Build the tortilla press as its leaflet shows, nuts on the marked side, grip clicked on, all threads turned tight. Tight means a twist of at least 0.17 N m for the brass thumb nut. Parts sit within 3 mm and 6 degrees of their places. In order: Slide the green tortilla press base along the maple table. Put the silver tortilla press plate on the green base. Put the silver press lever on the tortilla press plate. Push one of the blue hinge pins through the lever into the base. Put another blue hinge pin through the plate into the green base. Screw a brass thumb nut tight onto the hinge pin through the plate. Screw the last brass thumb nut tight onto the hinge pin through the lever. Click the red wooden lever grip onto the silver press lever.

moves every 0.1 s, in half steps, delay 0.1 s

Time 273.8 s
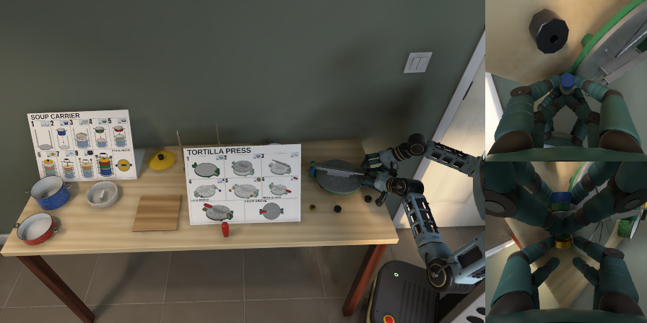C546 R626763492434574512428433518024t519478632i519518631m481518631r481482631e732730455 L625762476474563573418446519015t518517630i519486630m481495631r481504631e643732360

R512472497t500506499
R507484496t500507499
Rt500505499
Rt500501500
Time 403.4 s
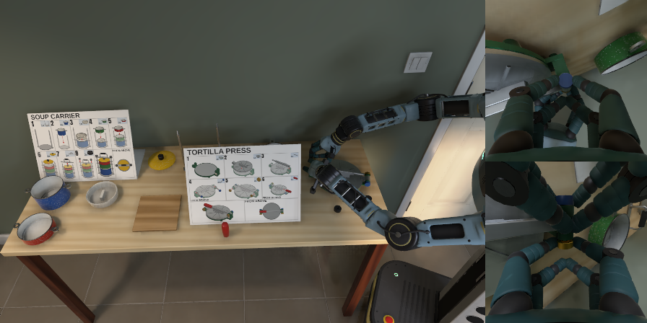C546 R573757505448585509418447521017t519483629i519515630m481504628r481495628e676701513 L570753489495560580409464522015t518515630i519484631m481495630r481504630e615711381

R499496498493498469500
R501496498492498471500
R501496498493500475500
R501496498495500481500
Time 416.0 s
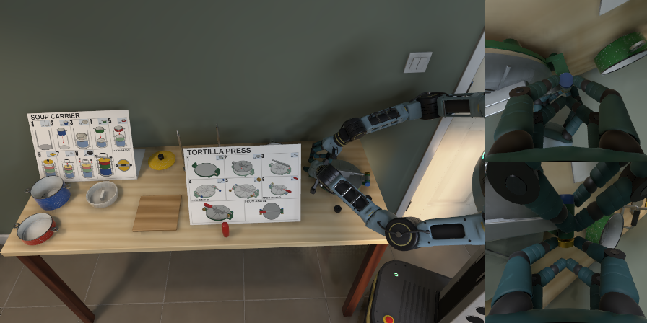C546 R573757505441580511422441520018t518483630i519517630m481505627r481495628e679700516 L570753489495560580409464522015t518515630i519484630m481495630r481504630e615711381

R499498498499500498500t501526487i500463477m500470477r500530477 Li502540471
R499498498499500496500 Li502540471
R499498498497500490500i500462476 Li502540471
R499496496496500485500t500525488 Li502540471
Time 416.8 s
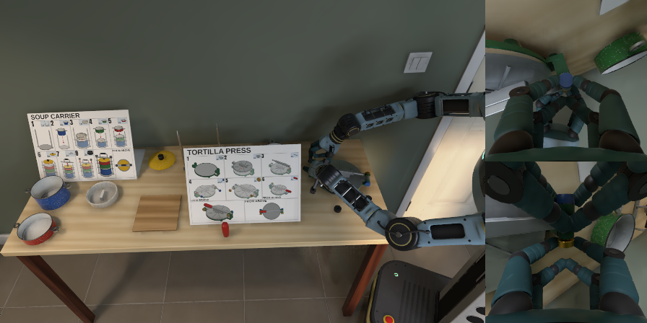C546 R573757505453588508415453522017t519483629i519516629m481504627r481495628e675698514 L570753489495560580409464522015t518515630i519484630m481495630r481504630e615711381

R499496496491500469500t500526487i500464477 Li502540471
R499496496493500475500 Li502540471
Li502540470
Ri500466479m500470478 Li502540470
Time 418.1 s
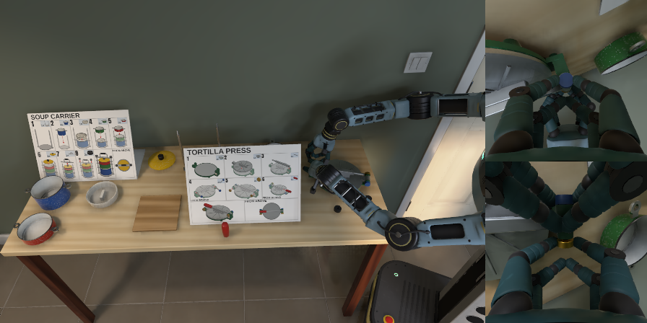C546 R572756505471595503407471524020t518481630i519517629m481506628r481493629e665694508 L570753489495560580409464522015t518515630i519484630m481495630r481504630e615711381

Li502540471
Rt500499500 Li502540470
Ri500501501m500510502r500491501 Li502540470
Ri500501501m500511502r500489502 Li502540470
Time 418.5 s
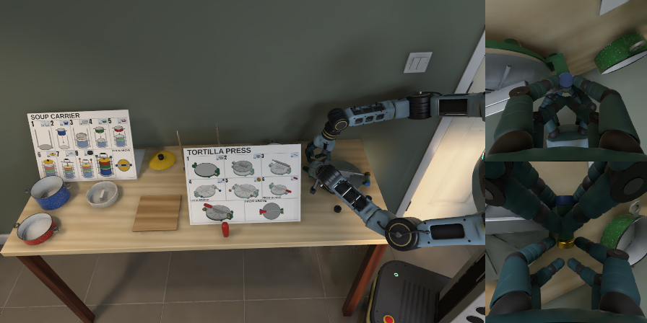C546 R572757505471596503407471524026t518478630i519520629m481509628r481490629e665694508 L570753489495560580409464522015t518515630i519484630m481495630r481504630e615711381

Ri500502501m500511502r500490502 Li502540470
Rt500499501i500502502m500508502r500493502 Li502540470
Ri500502501m500505501r500496501 Li502540470
Li502540470
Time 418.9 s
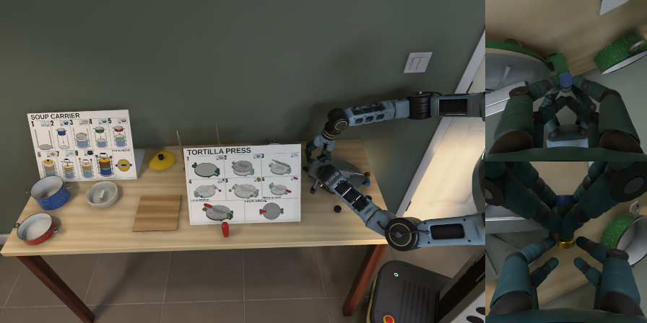C546 R572757505471596503407471524029t518477631i519522631m481521631r481479631e665694508 L570753489495560580409464522015t518515630i519484630m481495630r481504630e615711381

Li502540470
R503496497r500499500 Li502540470
Li502540470
Li502540470
Li502540470
Li502540470
Li502540470
Li502540470
Lt500482493i502529484m500525484r500475484
Lt500496499i500508497m500506497r500494497
Lt500502500i500498500m500498500r500502500
Lt500503500i500496500m500496500r500504500
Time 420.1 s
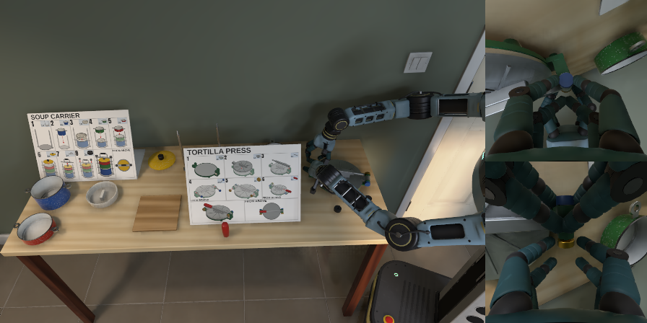C546 R573756505471596503407471524030t518477631i519523631m481523631r481477631e665694508 L570753489495560580409464521017t518516631i519483631m481494630r481505630e615711381

Lt500506500i500494500m500491500r500509500
Lt500509500i500491500m500486501r500515501
Lt500506500i500494500m500487501
Lt500501500i500499500r500510501
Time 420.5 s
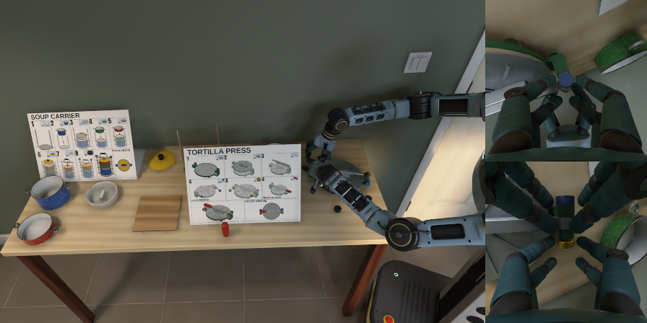C546 R573756505471596503407471524030t518477631i519523631m481523631r481477631e665694508 L570753489495560580409464522031t518524631i519476631m481484631r481515631e615711381

Lm500495500r500505500
hold
R502496499 L503496497
R504490501 L505492495r500501500
R507480502 L506484492
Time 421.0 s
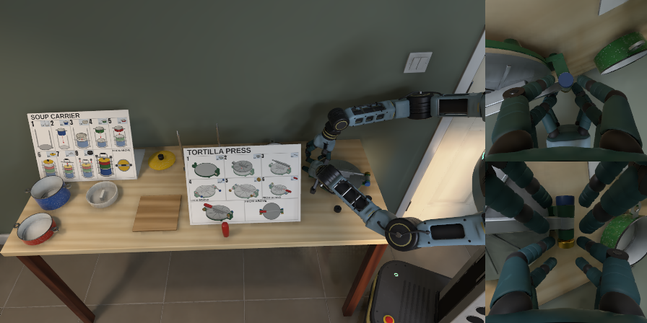C546 R573756505471596503407471524030t518477631i519523631m481523631r481477631e665694508 L570753489495560580409464522030t518523631i519477631m481477631r481522631e615711381

R512462505 L509472487
R514440506 L510462476
R516410506 L511462457
R514382506e506456529 L506468432
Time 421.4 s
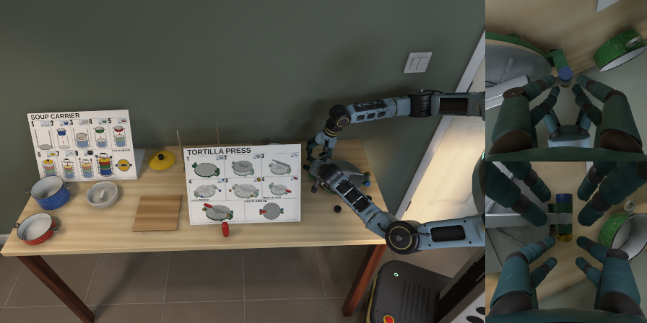C546 R574752506471596503407471524030t518477631i519523631m481523631r481477631e667693510 L571750488495560580409464521030t518523631i519477631m481477631r481523631e614712378

R511352503e497442528 L503478401
R506332500e489432520 L503482377
R504318499e480422512 L507470363
R501316498 L514448359
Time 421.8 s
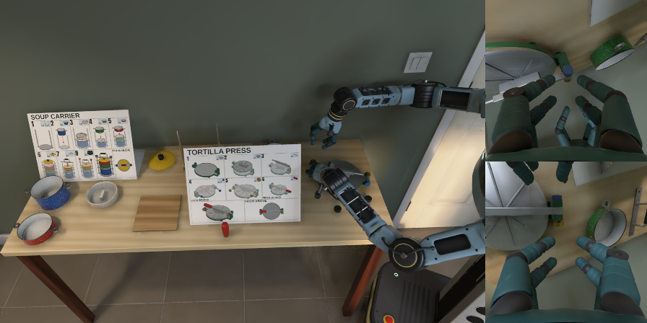C546 R575731507470595504408470524030t518477631i519523631m481523631r481477631e668686515 L571746475494560579409464521030t518523631i519477631m481477631r481523631e614715365

R501326498 L521422367
R501348498 L524398379
R503384497 L521380392
R504422499 L515370404
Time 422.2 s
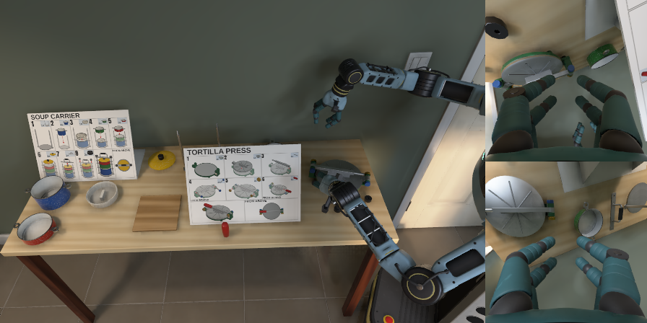C546 R575704507470595503407471524030t518477631i519523631m481523631r481477631e664674516 L573735454494560580409464520030t518523631i519477631m481477631r481523631e615714344

R502456499 L506372419
R502478499 L500386434
L497414451
L495442466
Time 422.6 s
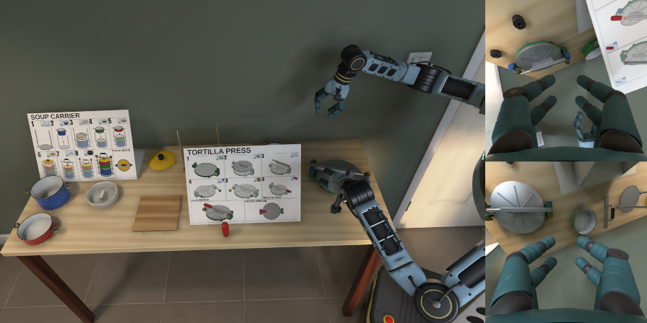C546 R575694506471596503407471524030t518477631i519523631m481523631r481477631e663669514 L575716440494560580409464521030t518523631i519477631m481477631r481523631e613706332

L496466480
hold
L501492496
hold
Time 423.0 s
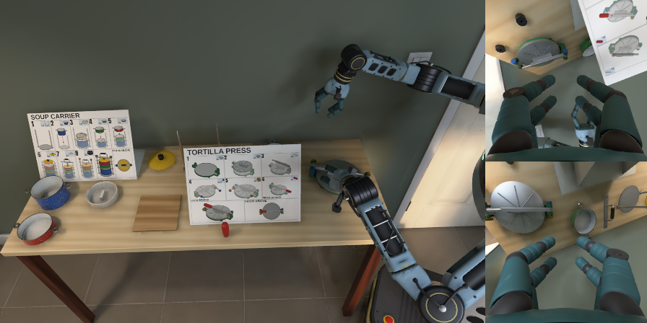C546 R575694506471596503407471524030t518477631i519523631m481523631r481477631e663669514 L574709435495560580409464521030t518523631i519477631m481477631r481523631e612703329

hold
L502498499
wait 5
L502498501
R504500501
hold
hold
L504500501
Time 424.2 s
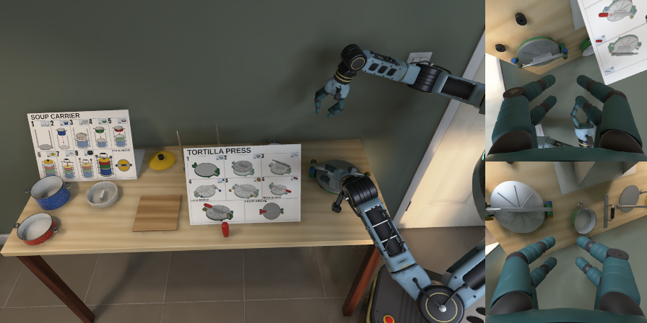C546 R575694507471596503407471524030t518477631i519523631m481523631r481477631e663669514 L574708435495560580409464522030t518523631i519477631m481477631r481523631e612703329

hold
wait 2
L502498499 B499504498
B498512494
B497523488
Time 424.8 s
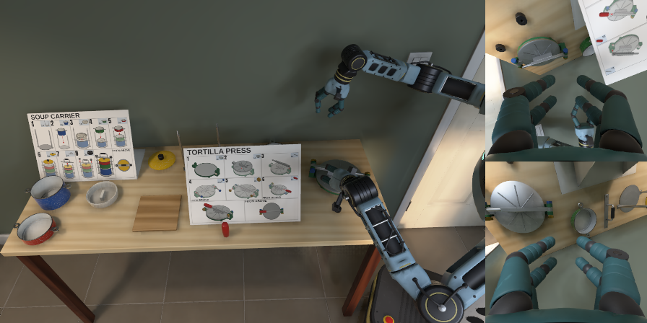C546 R576694507471596503407471524030t518477631i519523631m481523631r481477631e663669514 L574709436495560580409464522030t518523631i519477631m481477631r481523631e612703329

B495533482
B494543477
B493552473
B492558470
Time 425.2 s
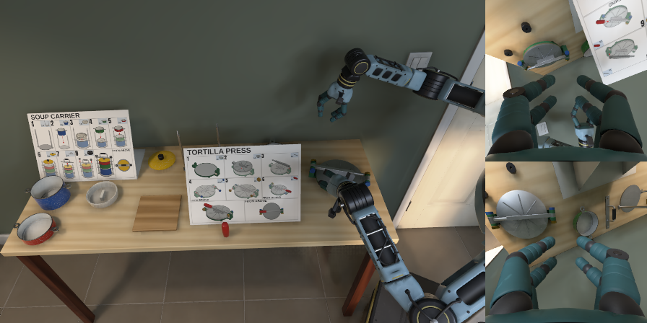C546 R577694499471596505409471529030t518477631i519523631m481523631r481477631e664669504 L571708428500560580411464527030t518523631i519477631m481477631r481523631e604703321

B491562468
B492565466
R502498499 B492565466
B492563467
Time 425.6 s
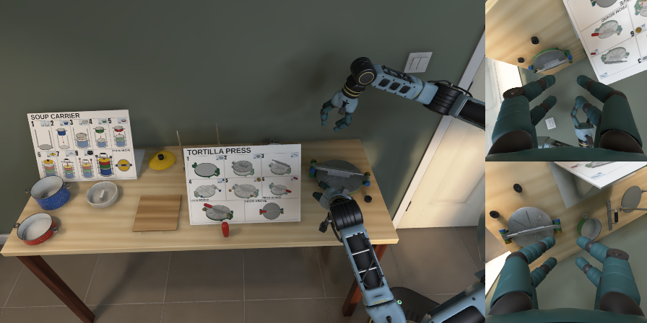C546 R578694485472596508412471538030t518477631i519523631m481523631r481477631e665669482 L565708415507560579414464535030t518523631i519477631m481477631r481523631e589703306

B492560469
B493555471
B493547475
B494538480
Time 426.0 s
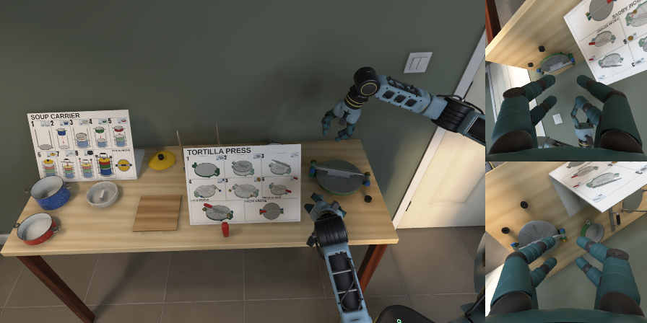C546 R577694472473596511416471545030t518477631i519523631m481523631r481477631e664669462 L558708404514560579417464543030t518523631i519477631m481477631r481523631e572703293

B496528486
B498517491
hold
B504505497
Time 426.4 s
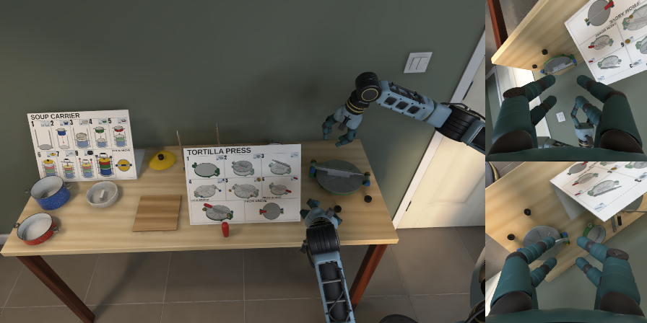C546 R577694467473596512417471548030t518477631i519523631m481523631r481477631e663669451 L555708399517560578419464546030t518523631i519477631m481477631r481523631e563703287

B511510494
B518517489
B525524486
B532531483
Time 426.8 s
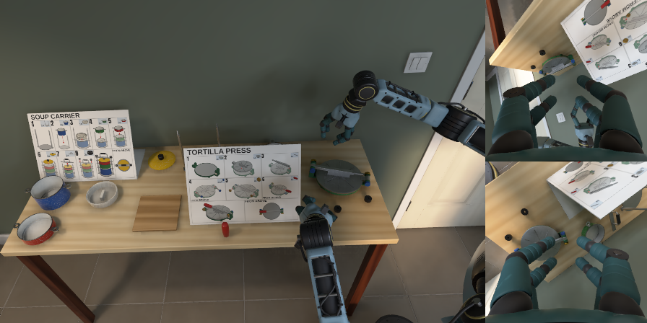C546 R574694470473596512419471550030t518477631i519523631m481523631r481477631e659669451 L551708402519560577420464548030t518523631i519477631m481477631r481523631e557703289

B537536480
B542540477
B546544474
B549547472
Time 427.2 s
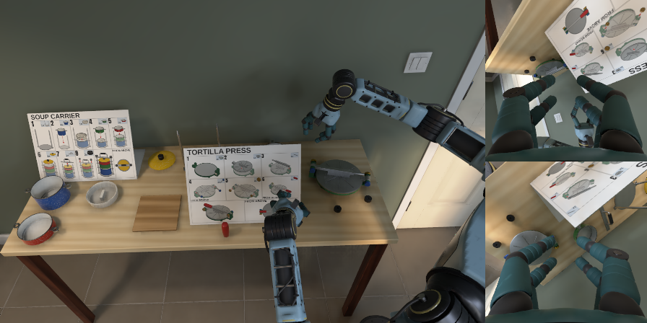C546 R559694474474596514422471555030t518477631i519523631m481523631r481477631e645669450 L532708408524560576423464552030t518523631i519477631m481477631r481523631e534703295

B551548471
B552549471
B553550471
B552549471
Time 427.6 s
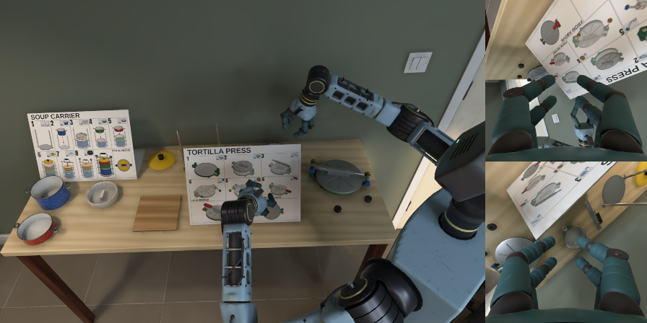C546 R541694482475596516427471561030t518477631i519523631m481523631r481477631e626669452 L509709419530560574427464559030t518523631i519477631m481477631r481523631e502703305

B549547472
B546544474
B542540477
B537535480
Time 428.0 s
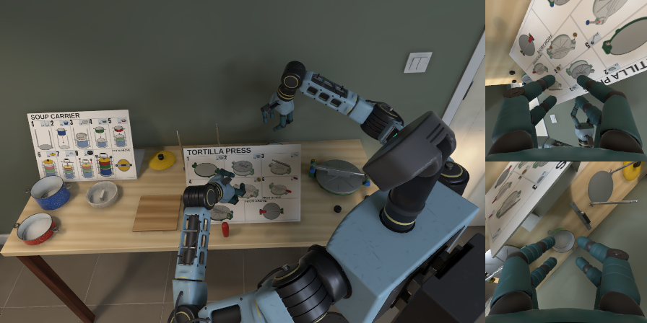C546 R525694491477596518432471567030t518477631i519523631m481523631r481477631e607669454 L488709431536560571432464564030t518523631i519477631m481477631r481523631e472703318

B531530482
B525525485
B518518489
B511511494
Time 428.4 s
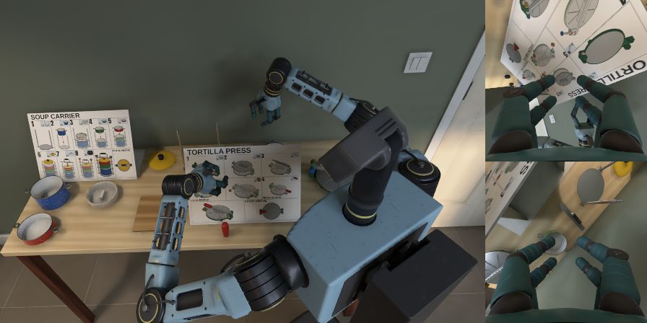C546 R516694498478596519435471570030t518477631i519523631m481523631r481477631e595669457 L476709439539560570435464567030t518523631i519477631m481477631r481523631e452703328

hold
hold
hold
hold
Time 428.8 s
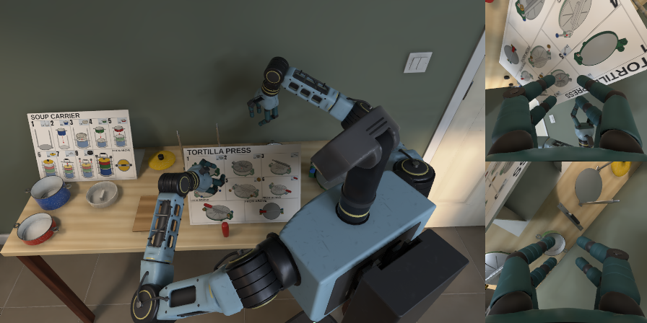C546 R515694498477596519435471571030t518477631i519523631m481523631r481477631e593669457 L475708440540560569436464568030t518523631i519477631m481477631r481523631e448703330

hold
hold
hold
hold
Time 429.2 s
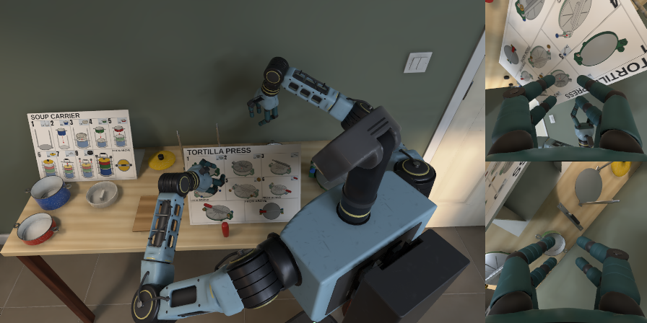C546 R515694499478596519435471571030t518477631i519523631m481523631r481477631e592669457 L474709440540560569436464568030t518523631i519477631m481477631r481523631e448703330

R504496495t500499500i500501500m500501500r500499500
R501488490499506504500t500494500i500506500m500506500r500494500
R496478478496512510500
R489468451493524520500
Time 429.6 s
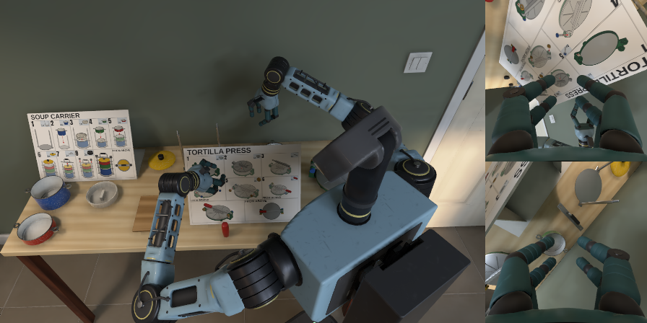C546 R515693498477595519437470572035t518474631i519525631m481525631r481475631e592669457 L475708440540560569436464568030t518523631i519477631m481477631r481523631e448703330

R482464420489534528500
R472476386485540535500
R466494359483544538500
R461526344481542537500
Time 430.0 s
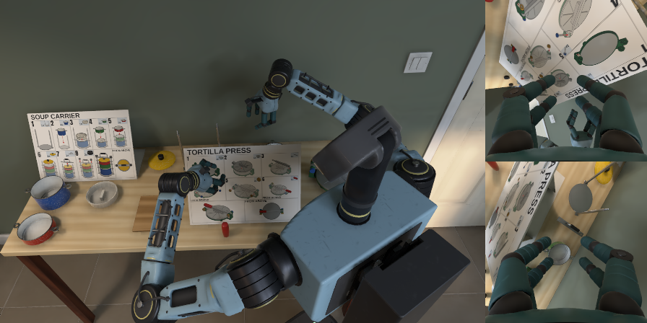C546 R511689486466592519455466583042t518471631i519529631m481529631r481471631e595672458 L475708440540560569436464568030t518523631i519477631m481477631r481523631e448703330

R459552340478540534500
R460576341478536531500
R461592347479532530500e501580477
R463606354479528527500e498582472
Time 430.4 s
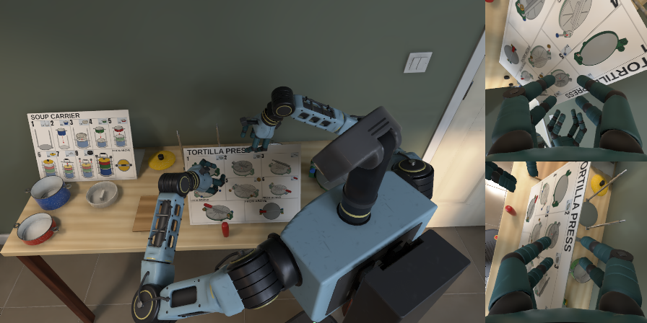C546 R504696461454587520481469593042t518471631i519529631m481529631r481471631e597682456 L475708440540560569436464568030t518523631i519477631m481477631r481523631e448703330

R466618359479526527500e499586465
R467626368479526527500
R470634376479524527500
R472642386476526527500
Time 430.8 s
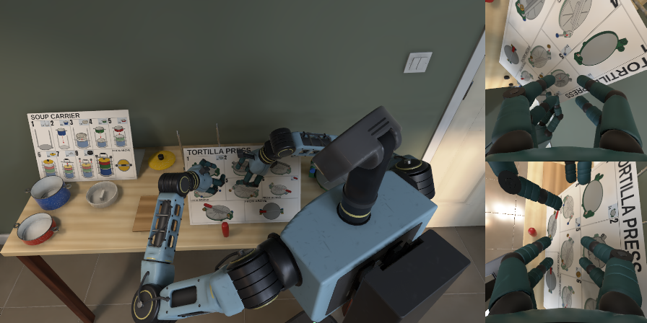C546 R498715440445581519500477597042t518471631i519529631m481529631r481471631e597696451 L475708440540560569436464568030t518523631i519477631m481477631r481523631e448703330

R477646395476524527500
R481644409476524527500e525590429
R486632427478522526500e529576433
R492604448482518521500e527556447
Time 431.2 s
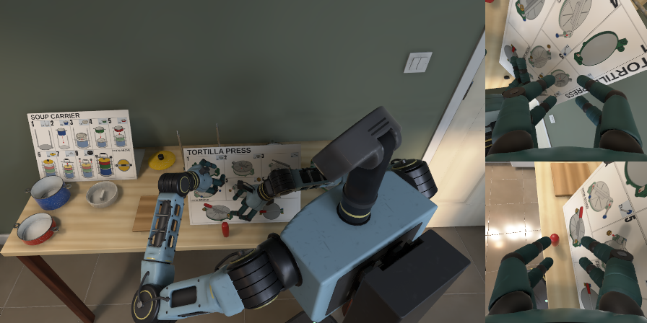C546 R493737424436575517516491598042t518471631i519529631m481529631r481471631e599711441 L474708440540560569436464568030t518523631i519477631m481477631r481523631e448703330

R496574468487512515500e521538460
R499544483e514520478
R501522493498504506500e508510488
R503510497
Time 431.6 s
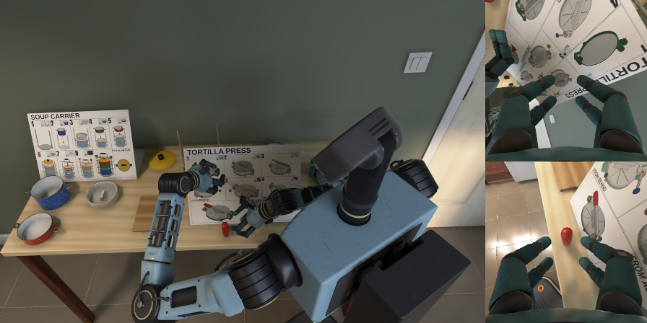C546 R492749419432571516523500597042t518471631i519529631m481529631r481471631e602719433 L475708440540560569436464568030t518523631i519477631m481477631r481523631e448703330

hold
hold
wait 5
R499502502
R496508502
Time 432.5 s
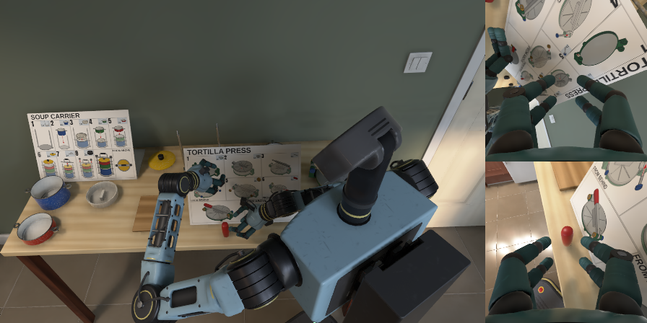C546 R492750419431570517523500597042t518471631i519529631m481529631r481471631e603719433 L474708440540560569436464568030t518523631i519477631m481477631r481523631e448703330

R489518504
R483528507
R478538507498500499500
R474544509
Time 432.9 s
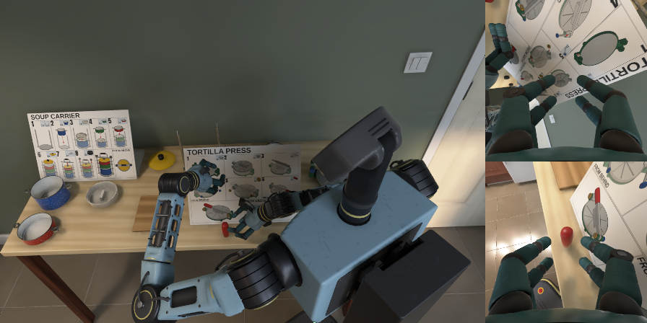C546 R491752419431570517523500597042t518471631i519529631m481529631r481471631e602720432 L475708440540560569436464568030t518523631i519477631m481477631r481523631e448703330

R474546509
R475542507
R483534507
R490524502
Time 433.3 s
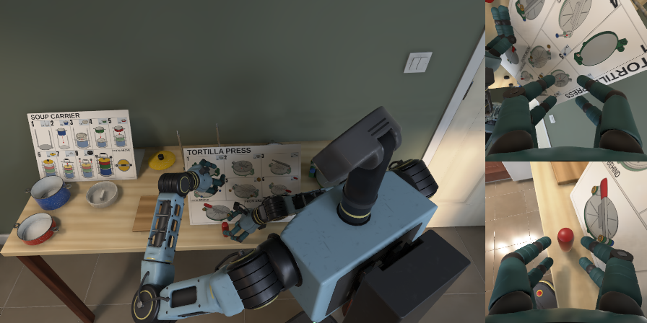C546 R486759421432571516523500597042t518471631i519529631m481529631r481471631e598721430 L474708440540560569436464568030t518523631i519477631m481477631r481523631e448703330

hold
hold
hold
hold
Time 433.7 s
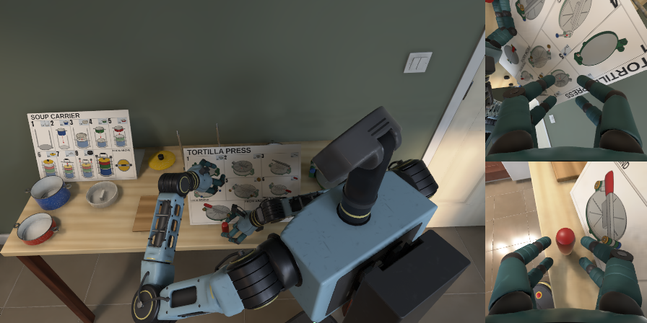C546 R485763421432571516523500597042t518471631i519529631m481529631r481471631e597721429 L474708440540560569436464568030t518523631i519477631m481477631r481523631e448703330

Rt500505500i500495500m500495500r500505500
hold
Rt500506500r500505500
Rt500506500i500495500m500495500r500505500
Rt500506500i500495500m500495500r500505500
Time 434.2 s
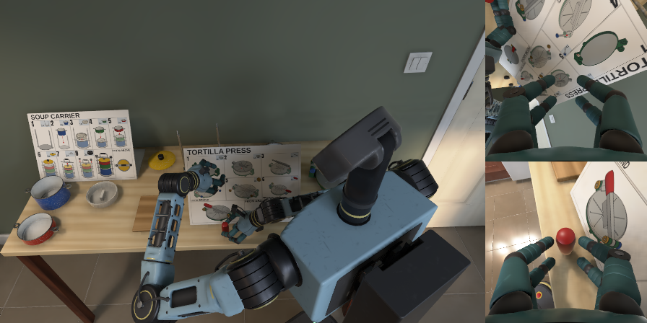C546 R485763421432571516523500597033t518476631i519525631m481525631r481475631e597721429 L474708440540560569436464568030t518523631i519477631m481477631r481523631e448703330

Rt500506500i500495500r500505500
Rt500506500i500495500m500495500r500505500
Rt500501500i500498500m500495500r500505500
Ri500500499r500505500
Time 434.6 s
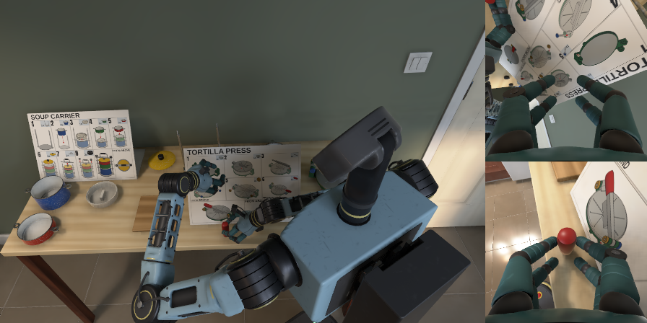C546 R485763421432571516523500597023t518482632i519521631m481520631r481481631e597721429 L474708440540560569436464568030t518523631i519477631m481477631r481523631e448703330

Ri500500499m500495500r500505500
Rm500495500r500505500
Rr500505500
Ri500501500m500495500r500505500
